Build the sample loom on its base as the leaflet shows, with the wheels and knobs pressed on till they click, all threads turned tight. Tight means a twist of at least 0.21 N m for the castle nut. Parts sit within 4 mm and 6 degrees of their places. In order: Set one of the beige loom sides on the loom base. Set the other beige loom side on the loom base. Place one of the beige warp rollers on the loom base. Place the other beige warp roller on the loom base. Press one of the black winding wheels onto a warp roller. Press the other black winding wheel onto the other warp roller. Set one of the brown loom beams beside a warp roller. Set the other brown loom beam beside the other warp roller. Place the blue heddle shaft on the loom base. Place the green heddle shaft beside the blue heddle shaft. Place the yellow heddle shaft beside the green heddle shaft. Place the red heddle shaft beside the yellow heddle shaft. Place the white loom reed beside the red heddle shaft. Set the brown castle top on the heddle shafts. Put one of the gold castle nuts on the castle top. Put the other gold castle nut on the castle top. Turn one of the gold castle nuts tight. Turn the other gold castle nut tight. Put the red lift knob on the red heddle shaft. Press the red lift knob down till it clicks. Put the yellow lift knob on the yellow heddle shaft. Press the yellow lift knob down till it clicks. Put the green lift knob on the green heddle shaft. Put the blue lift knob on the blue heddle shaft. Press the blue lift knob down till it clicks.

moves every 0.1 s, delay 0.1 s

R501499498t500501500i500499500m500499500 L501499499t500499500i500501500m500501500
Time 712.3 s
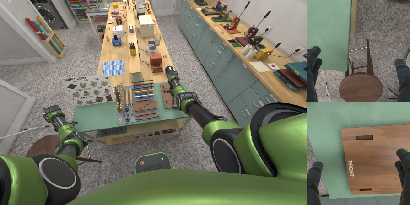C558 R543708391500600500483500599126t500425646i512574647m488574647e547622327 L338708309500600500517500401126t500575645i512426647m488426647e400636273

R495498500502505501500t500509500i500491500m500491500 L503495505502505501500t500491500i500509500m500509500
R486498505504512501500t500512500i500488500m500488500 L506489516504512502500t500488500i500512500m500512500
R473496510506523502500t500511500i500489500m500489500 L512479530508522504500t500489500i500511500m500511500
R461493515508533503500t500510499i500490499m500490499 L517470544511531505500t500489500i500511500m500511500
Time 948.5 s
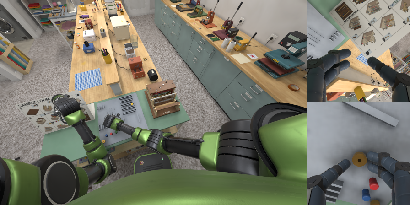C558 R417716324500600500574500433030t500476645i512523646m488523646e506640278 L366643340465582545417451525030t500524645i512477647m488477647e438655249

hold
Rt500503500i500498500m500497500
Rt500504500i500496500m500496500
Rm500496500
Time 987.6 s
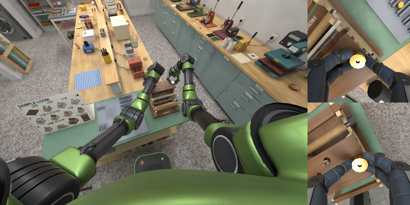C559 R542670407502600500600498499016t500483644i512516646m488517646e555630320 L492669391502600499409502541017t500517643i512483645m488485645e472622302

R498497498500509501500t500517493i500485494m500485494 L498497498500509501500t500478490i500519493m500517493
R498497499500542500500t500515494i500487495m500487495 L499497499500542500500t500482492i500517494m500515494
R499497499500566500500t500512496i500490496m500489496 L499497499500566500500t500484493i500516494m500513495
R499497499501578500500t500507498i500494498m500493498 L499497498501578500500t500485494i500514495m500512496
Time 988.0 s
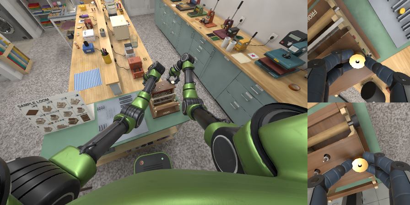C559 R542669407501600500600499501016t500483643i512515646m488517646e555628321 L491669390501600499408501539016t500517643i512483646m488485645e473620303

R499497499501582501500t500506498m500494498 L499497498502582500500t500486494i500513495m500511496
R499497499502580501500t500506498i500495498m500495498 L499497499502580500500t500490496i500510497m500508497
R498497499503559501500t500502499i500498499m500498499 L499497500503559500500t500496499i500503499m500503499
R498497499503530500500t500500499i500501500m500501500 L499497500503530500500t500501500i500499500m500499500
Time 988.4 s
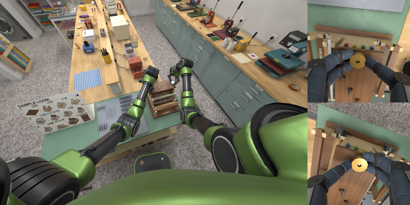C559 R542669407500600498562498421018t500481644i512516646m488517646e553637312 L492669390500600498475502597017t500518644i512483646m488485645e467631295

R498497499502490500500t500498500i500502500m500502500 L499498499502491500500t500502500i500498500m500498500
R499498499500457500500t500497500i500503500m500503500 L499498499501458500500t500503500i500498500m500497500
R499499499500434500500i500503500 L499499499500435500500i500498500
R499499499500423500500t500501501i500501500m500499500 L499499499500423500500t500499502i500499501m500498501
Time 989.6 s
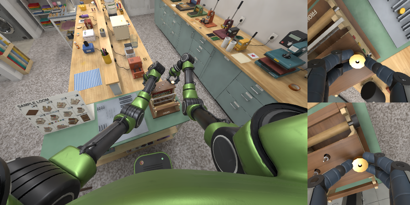C559 R542669407501600500600499501016t500483643i512515645m488517645e555628321 L491669390501600499408501539016t500517643i512483645m488485645e473620303

R498497498501582501500t500510497i500491497m500489497 L499497498502583500500t500486495i500513496
R499497499502580501500t500512495i500490496m500489496 L499497498502580500500t500487495i500512496m500510496
R499497499503560501500t500514495i500489496m500488496 L499497499503560500500t500488496i500510497m500509497
L499497500503536500500t500489496i500509497m500508498
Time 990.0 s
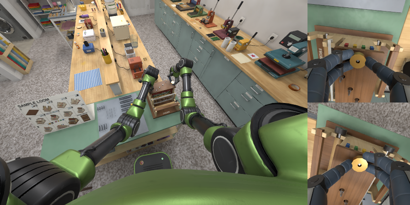C559 R542669407500600498562498421017t500482644i512515645m488517646e553637311 L492669390500600498475502597017t500518644i512483646m488485645e467631295

R499497499502516500500 Lt500490497i500509497m500507498
Rt500508497i500494498m500493497 Lt500493498i500507498m500505498
Rt500506498i500495498m500494498 Lt500494498i500506498m500505498
Rt500505498 Lt500495498i500505498m500504498
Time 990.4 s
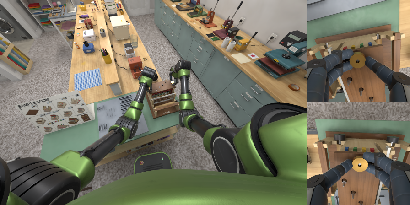C559 R542669407500600500544500410017t500482644i512516646m488517646e552639308 L492669391500600500497500600018t500518644i512482646m488484646e465633294

Ri500495498 Lt500496498
Rt500504499i500496499m500495499 Lt500497499i500504499m500503499
R499497499t500502500i500499500m500498500 Lt500499500i500502500m500501500
R499497499500495500500t500499500i500501500m500501500 L499497499500495500500t500501500i500499500m500499500
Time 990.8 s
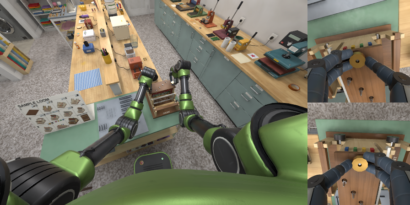C559 R542669407500600500543500410018t500482644i512516646m488517646e552639308 L492669391500600500497500600018t500518644i512482646m488484646e464633294

R499497499500475500500t500498500i500502500m500502500 L499498498500475500500t500502500i500498500m500498500
R499498499500451499500t500497499i500503499m500503499 L498499498500452500500t500503500i500497500m500497500
R499498498500432500500t500497500 L499499498500432500500t500504500i500497500m500497500
R499499498500422500500t500501501i500499500m500501500 L499499499500422500500t500502501i500503500m500501500
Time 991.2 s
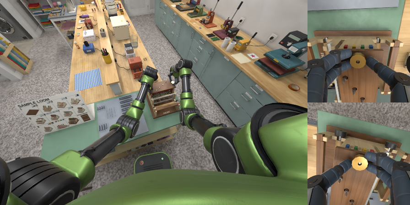C558 R542669408501600500567499425024t500479644i512519646m488520646e553638310 L492669391501600499470501595024t500521645i512479647m488481646e466632295

R499499498500418501500t500509498i500492498m500492498 L499499499500417501500t500491497i500509497m500508498
R498499498500420502500t500521492i500483495m500482495 L498498499501420502500t500478492i500518494m500517494
R498498498500441502500t500500501i500500501m500500501 L497497499501441502500t500470485i500523490m500523490
R498497498500469502500t500510497i500493498m500493498 L497497498501470502500t500475488i500519492m500518492
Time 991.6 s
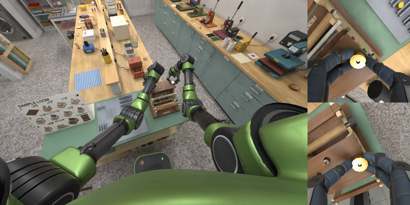C559 R542669407502600500599498490017t500482644i512516645m488517645e555630320 L492669391502600499413502550018t500518644i512483646m488484645e472622303

R498498498500509501500t500520491i500485494m500485494 L498497498501509501500t500479491i500518493m500517494
R498499499500542500500 L499497499500542500500t500483493i500515495m500515495
R499498499500566500500t500517493i500486495m500486495 L499498499500566500500t500485494i500514495m500513496
R499498499500578501500t500514495i500488496m500487496 L499498499500578500500t500487495i500513496m500511496
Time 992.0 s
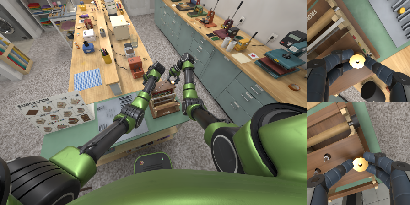C559 R542669407501600500600499493016t500484644i512516645m488518646e555628321 L492669391501600499412501547016t500517644i512483646m488485646e473620303

R499498499501583501500t500512495i500489496m500488496 L499498498501582501500t500490497i500510497m500508497
R499498499502580501500t500509497i500492498m500492498 L499498499502580501500t500492498i500507498m500506498
R499498499502559501500t500504498i500498499m500498499 L499498499503559500500t500497499i500502499m500502499
R499498499502530501500t500500499i500501500m500501500 L499498499503530500500t500500499i500499500m500499500
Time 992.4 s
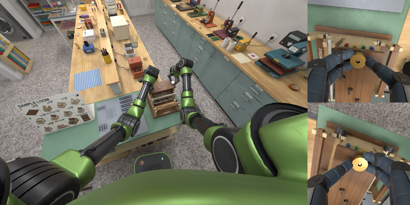C559 R542669407501600498562498421017t500483644i512516646m488517646e553637312 L492669391500600498476502597017t500518645i512483646m488485646e468631296

R499498499501491500500t500499500i500502500m500502500 L499498499502491499500t500501499i500498500m500498500
R499499499501458499500t500498500i500504500m500503500 L499498499501458499500t500503500i500497500m500497500
R499499498501435499500t500498500m500503500 L499499499500435499500t500503500i500497500m500497500
R499499498500423500500t500502500i500498500m500498500 L499499499500423500500t500500501i500502500m500502500
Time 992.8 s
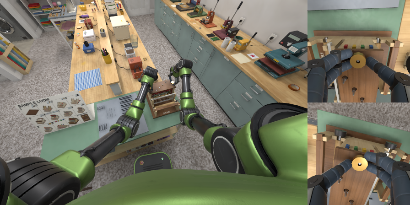C558 R542669408501600499567499426023t500480644i512519646m488520646e553638311 L492669391501600499469501595023t500521644i512480646m488481646e466632295

R499498498500418501500t500514496i500488497m500488497 L499499499500418501500t500488496i500511497m500510497
R498497498500420502500t500525489i500479493m500479493 L498498499501420502500t500477490i500520493m500519493
R498497498500441502500t500528485i500477490m500478490 L497497498501441502500t500472485i500523490m500523490
R498497498500469502500t500522489i500482493m500482493 L497497498501469502500t500477489i500519492m500518492
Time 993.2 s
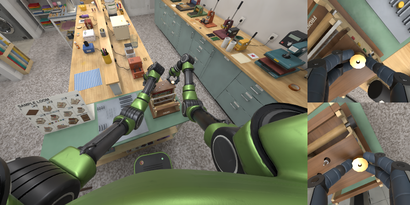C559 R542669407502600500600498499016t500483644i512516645m488517645e555630320 L492669391502600499409502541016t500518643i512484646m488485645e472622302

R498497498500509501500t500519492i500484494m500484494 L498497498501509501500t500480491i500518493m500517493
R498497499500542501500t500516493i500486495m500486495 L499497499500542501500t500481492i500517493m500516494
R499497499500566500500t500515495i500487496m500487496 L499497499500566500500t500482493i500516494m500515495
R499497499500578501500t500513495i500488496m500488496 L499497499501578500500t500483493i500515494m500514495
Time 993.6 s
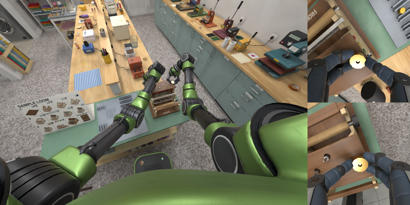C559 R542669407501600500600499493016t500483644i512516646m488517646e555628321 L492669390501600499412501547016t500517643i512484646m488485645e473620303

R499497499501582501500t500512495i500489496m500489496 L498497498501582500500t500484494i500514495m500513495
R498497499502580501500t500509497i500493498m500493498 L499497499502580500500t500488496i500510497m500509497
R498497499502559500500t500503499i500498499m500498499 L499497499503559500500t500496499i500503499m500503499
R498497499502531500500t500499500i500501500m500501500 L499497500503530500500t500501500i500499500m500499500
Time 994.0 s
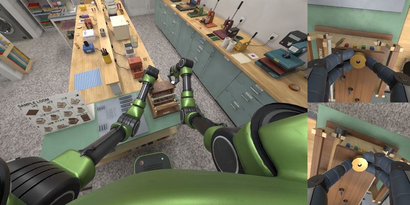C559 R542669407500600498562498422017t500482644i512516646m488517646e553637312 L492669390500600498476502597017t500518644i512484646m488485646e467631295

R499498499502491500500t500498500i500502500m500502500 L499498499502490500500t500502500i500498500m500498500
R499498499501458500500t500498500i500503500m500503500 L499498499501458500500t500503500i500498500m500497500
R499499499501434500500t500497500i500503500m500503500 L499499499500435500500i500498499
R499499499500423500500t500498501i500501501m500501501 L499499499501423500500t500499501i500499500
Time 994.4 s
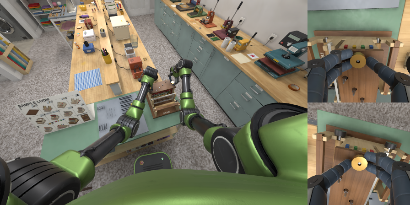C558 R542669407501600499567499426023t500479645i512519646m488520646e553638311 L492669391500600499469501595023t500521644i512481646m488482646e466632295

R499499499500418501500t500509498i500492498m500492498 L499499499501418501500t500492498i500508498m500507498
R498498498500420502500t500521492i500483494m500483494 L498498499501420501500t500480492i500517494m500517494
R498497498500441502500t500530484i500475489m500476489 L497497498501441502500t500471485i500524490m500524490
R498497498500470502500t500523488i500481492m500481492 L497497498501469502500t500475487i500520492m500519492
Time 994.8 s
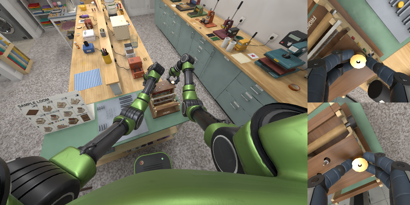C559 R542669407502600500600498499016t500483644i512516646m488517645e555630320 L492669391502600499409502542017t500518644i512484645m488485645e472622302

R498497498500510501500t500519492i500484494m500483494 L498497498501509501500t500478490i500519493m500517493
R499497499500542500500t500516494i500486495m500485495 L499497499500542500500t500480491i500518493m500516494
R499497499500566500500t500515494i500487495m500486495 L499497499500566500500t500482492i500517493m500515494
R499497499501577500500t500513495i500488496m500487496 L499497499501577500500t500483493i500516494m500514495
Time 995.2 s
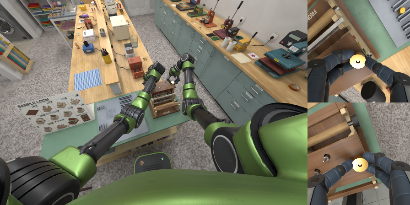C559 R542669407501600499600499493016t500483644i512516646m488517646e555628321 L492669390501600499412501547016t500517643i512484645m488485645e473620303

R498497499501582501500t500512495i500490496m500489496 L499497499501582501500t500484493i500515494m500513495
R499497499502580501500t500509497i500493498m500492498 L499497499502580500500t500488496i500511497m500510497
R498497499502559501500t500503499i500498499m500497499 L499497499503559500500t500496499i500504499m500503499
R498497499503531501500t500499500i500501500m500501500 L499497500503531500500t500501500i500499500m500499500
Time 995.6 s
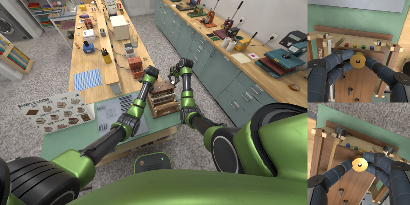C559 R542669407500600498562498422017t500482644i512516646m488517646e553637312 L492669391500600498476502597017t500518644i512483646m488485645e467631296

R498497499502491500500t500498500i500502500m500502500 L499498499502491500500t500502500i500498500m500498500
R499498499501458500500t500498500i500503500m500503500 L499498499501458500500t500503499i500497499m500497499
R499498499500435499500t500498500i500503500m500503500 L499499499500434500500m500498499
R499499499500423500500t500501501i500501500m500499500 L499499499501423500500t500499502i500499501m500498501
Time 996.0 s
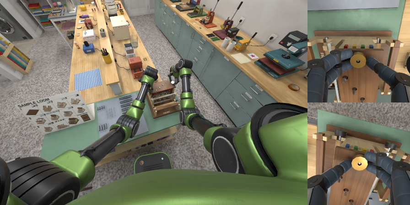C558 R542669408500600499561499420022t500480644i512519646m488519646e553638311 L492669391500600499477501597022t500521644i512481646m488482646e467632295

R499499499500418501500t500508498i500492498m500492498 L498499499501418501500t500503502i500498501m500498501
R498498498500420502500t500520492i500483494m500483494 L498498499501420501500t500491497i500508498m500507498
R498497498500441502500t500528485i500476490m500477490 L497497499501441502500t500478490i500520493m500519493
R498497498500470502500t500523489i500482493m500481493 L497497499501469502500t500470484i500525489m500525489
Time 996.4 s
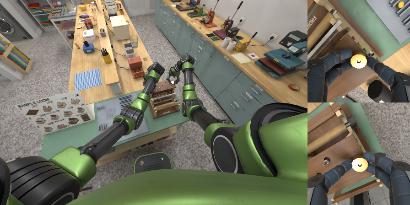C559 R542669407502600500599498490017t500482644i512516645m488517646e555630320 L492669391502600499413502550023t500521645i512480646m488482646e472622302

R499497499500509501500t500520491i500484494m500483493 L498497498501509501500t500473486i500523490m500521491
R499497499501542500500t500517493i500486495m500484495 L499497498500542500500t500475488m500519492
R499497499501566500500t500516494i500487496m500485495 L499497498500566500500t500477489i500522491m500518493
R499497499501578500500t500510497i500491498m500490497 L499497498501578500500t500478490i500521492
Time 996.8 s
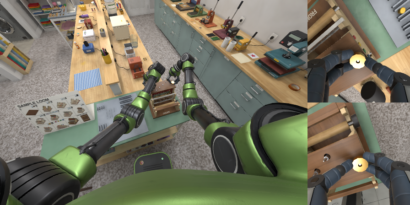C559 R542669407501600500600499493016t500483643i512516645m488517646e555628321 L492669390501600499412501547016t500517643i512483645m488486645e473620303

R499497499501583501500t500508497i500493498m500492497 L498497499502583501500i500520492m500517493
R499497499502580501500t500507498i500495498m500494498 L499497499502580500500t500484493i500515494m500512495
R498497500502558501500t500503499i500498499m500498499 L499497500503559500500t500494498i500505499m500504499
R498497500502530501500t500500499i500501500m500501500 L499497500503531500500t500501500i500499500m500499500
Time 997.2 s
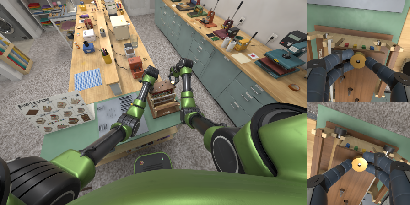C559 R542669407501600498569498427017t500482644i512516646m488517646e553637312 L492669390500600498466502594016t500518643i512483645m488486645e467631295

R498498499502490500500t500499500i500502500m500502500 L499497500502492500500t500502500i500498500m500498500
R499498498501458500500t500497500i500503500m500503500 L499498500501459500500t500502500m500498500
R499499498500434500500t500497500i500503500 L499498500500435500500i500500499
R499499499500423500500t500501501i500498500m500498500 L499499499501423500500t500504502i500499500m500498501
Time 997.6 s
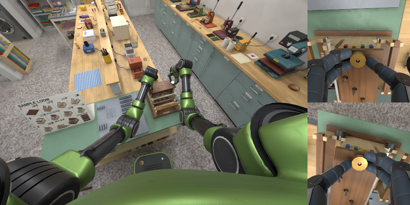C558 R542669408500600500560499420022t500480644i512518646m488519646e553638311 L492669391500600499477501597022t500520643i512480646m488483646e466632295

R499499499500418501500t500511497i500490497m500490497 L498499499501418501500t500492498i500508498m500508498
R498498498500420502500t500523491i500481493m500481494 L498498499501420502500t500479492i500517494m500517494
R498497498500441502500t500528485i500477489m500478490 L497497499501441502500t500470485i500524490m500524489
R498497498500470502500t500522489i500481492m500482492 L497497498501469502500t500474487i500522491m500520491
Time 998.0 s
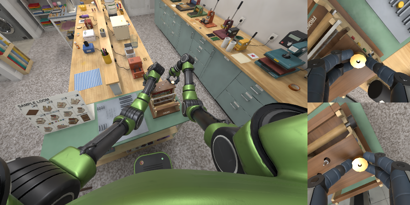C559 R542669407502600500600498499016t500483644i512516646m488517645e555630320 L492669391501600499409502542017t500518643i512482645m488486645e472622302

R498497498500509501500t500518492i500483494m500484494 L498497498501509501500t500477489m500519492
R499497499501542500500t500516494i500485495m500486495 L499497498500542500500t500479490i500521492m500518492
R499497499501566500500t500515494i500486495 L499497498500566500500t500482492i500518493m500515494
R499497499501578500500t500510497i500491497m500491497 L499497499500578500500t500488496i500513496m500510497
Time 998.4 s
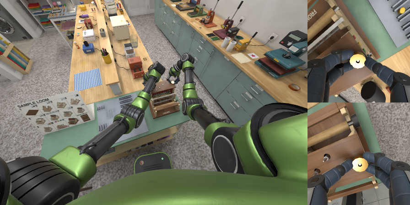C559 R542669407501600500600499493016t500483644i512516646m488517646e555628321 L492669390501600499412501547016t500517643i512483645m488486645e473620303

R498497499501582501500t500507498i500493498m500493498 L499497499501582500500t500487495m500511496
R499497499502580501500t500508498 L499497499502580500500t500485494i500515495m500512495
R498497500502560501500t500509497 L499497500503560500500t500484493m500513495
Lt500485494i500514495m500511496
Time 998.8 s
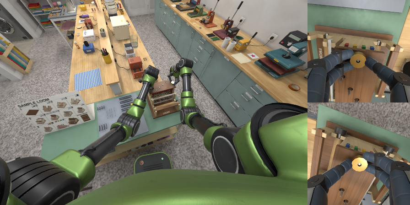C559 R542669407501600498569498428018t500482645i512516646m488517646e553637312 L492669390500600497466503594017t500518644i512483646m488486645e467631296

R499497500502516500500t500508497i500493498m500494498 L499497500503517500500t500487495i500513495
Rt500505498i500495498m500495498 Lt500490496i500511496m500508497
Lm500509497
Rt500504499i500496499m500495499 Li500512496
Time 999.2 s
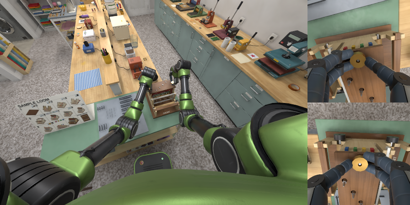C558 R542669408500600500544500410018t500482644i512517646m488518646e552639309 L492669391499600500497500600017t500518644i512482646m488486646e465633294

hold
Rt500503499m500496499 Lt500492497i500509497m500507497
Rt500501499i500498499m500498499 L498497500500499499500t500497499i500503499m500502499
R499498499500495500500t500499500i500500499m500500499 L498497500500495499500t500501500i500499500m500499500
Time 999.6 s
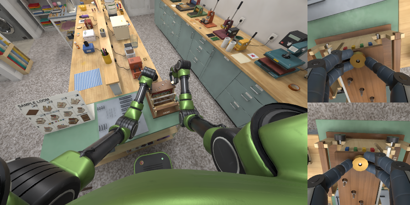C558 R542669408500600500543500410019t500482645i512517647m488518647e552639309 L492669391500600500498500600017t500518644i512482646m488485646e465634293

R498498498500475500500t500498500i500502500m500502500 L498497500500475499500t500502500i500498500m500498500
R499499498500451500500t500496500i500503500m500503500 L498498499500451499500t500504500i500498500m500497500
R499499498500432500500t500496500i500503500m500503500 L498498498500432500500
R499499498500422500500t500501501i500499500m500500501 L499499499500421500500t500499502i500503500
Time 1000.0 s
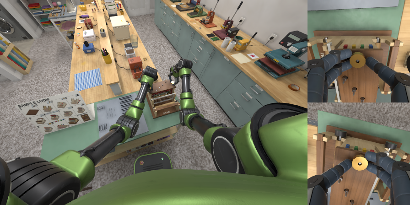C558 R542669408501600500567499425024t500479645i512520647m488521647e553638310 L492669391501600499470501595024t500521644i512479646m488481646e466632295

R499499498500418501500t500507498i500493498m500494498 L499499499500417501500t500496500i500505499m500505499
R498498498500420502500t500501501i500497500m500497500 L499498499500420502500t500484494i500514495m500515495
R498498498500441502500t500506498i500495498m500494498 L497498498501441502500t500474487i500522491m500524491
R497497498500469502500t500512495i500490496m500490496 L497497498501469502500t500476488m500520492
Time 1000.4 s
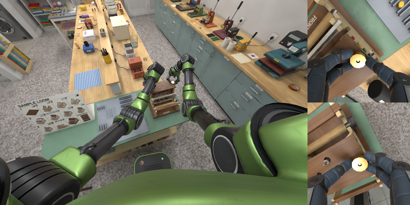C559 R542669407502600500600498499021t500480645i512518646m488519646e555630320 L492669391502600499409502541017t500518644i512482646m488485645e472622303

R498498498500509501500t500516493i500487495m500487495 L498497498500509501500t500479490i500519492m500517493
R498497499500542500500t500514494i500489496m500488496 L499497499500542501500t500482492i500517494m500515494
R499497499500566500500i500489496m500487496 L499497499500566500500t500483493i500516494m500514495
R499497499500578500500 L498497499501578500500t500488496i500511496m500510497
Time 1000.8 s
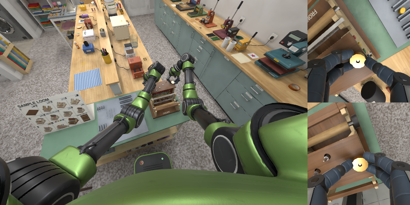C559 R542669407501600500600499493017t500483644i512516645m488518646e555628321 L492669391501600499412501547016t500518643i512483646m488486645e473620304

R499497499501582501500t500512496i500490497m500489496 L498497499501582500500t500491497i500509497m500508497
R499497499501580501500t500510497i500492498m500491497 L498497499502579501500t500492498i500508498m500506498
R498497499502559501500t500504499i500498499m500497499 L499497499503558500500t500497499i500503499m500502499
R498497499502530501500t500500499i500501500m500501500 L499498500503530500500t500500499i500499500m500499500
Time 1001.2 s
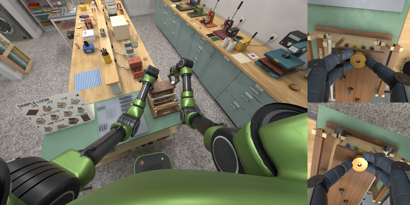C559 R542669407501600498569498428017t500482644i512515646m488517646e553637312 L492669391501600498466502594017t500518644i512483646m488485646e467631296

R498498499502491500500t500498500i500503500m500502500 L499498499502491500500t500502500i500498500m500498500
R499498499501458499500t500497500i500503500m500503500 L499499499501458500500t500503500i500498500m500497500
R499499499500434499500t500498500 L499499499500435500500i500499499
R500499499500422500500t500501500i500498500m500498500 L499499499500423500500t500499501i500499500
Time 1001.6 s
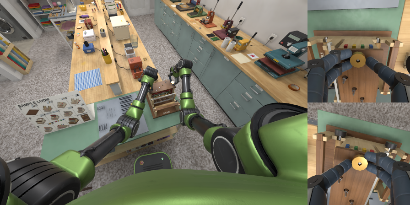C558 R542669408500600499560499420022t500480644i512519646m488520646e553638311 L492669391500600499477501597022t500520644i512480646m488482646e466632295

R499499499500418501500t500513496i500489497m500489497 L498499499500418500500t500491498i500508498m500508498
R498498498500420502500t500524490i500481493m500480493 L498498499501420501500t500479492i500518494m500518494
R497497497500441502500t500528485i500477490m500477490 L497498498501441502500t500472485i500525490m500524490
R498497497500469502500t500523489i500481492m500480492 L497497497501469502500t500476488i500520492m500519492
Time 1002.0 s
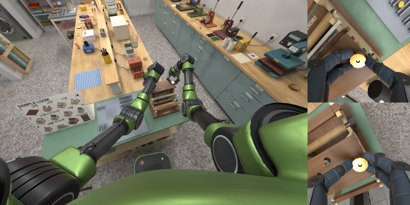C559 R542669407502600500599498489017t500483643i512516645m488517646e555630320 L492669391502600499413502550017t500518644i512482646m488485645e472622302

R499497498500509501500t500520491i500483493m500481493 L498497498501509501500t500479490i500519493m500517493
R499497499500543501500t500518492i500484494m500483493 L499497498500542500500t500481492i500517494m500516494
R499497499500566500500t500516493i500486495m500484494 L499497499500566500500t500483493i500516494m500514495
R499497499501578501500t500515494i500487495m500485495 L499497498501578501500t500484494i500515495m500513495
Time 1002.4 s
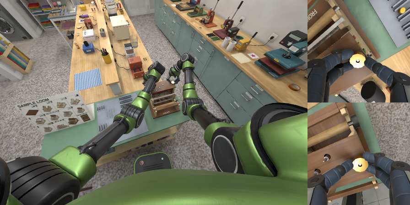C559 R542669407501600500600499492016t500483643i512515645m488517646e555628321 L492669390501600499412502547016t500517643i512483646m488486645e473620303

R499497499501582501500m500486495 L499497499502583501500t500485494i500513495m500512495
R499497499502580501500t500511496i500491497m500490497 L499497499503580500500t500489496i500510497m500508497
R499497499502559501500t500504499i500497499m500497499 L499497500503559500500t500496499i500503499m500503499
R498497499502530500500t500500499i500501500m500501500 L499497500503531500500t500501500i500499500m500499500
